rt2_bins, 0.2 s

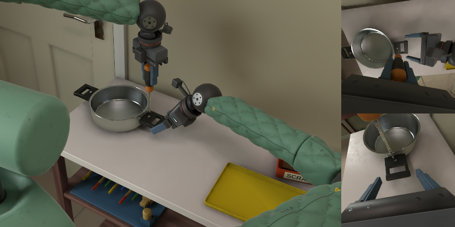R 754 99 56, -1 68 -73, 100 0 -1, 93. L 751 150 206, 1 -1 -100, -32 -95 0, 28. Base. Camera -202 -455 972, 68 38 -62, 51 -86 4

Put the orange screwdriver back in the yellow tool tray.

0 128 114 154 133 127 130 39 128 120 136 105 129 141 255 128 128 128
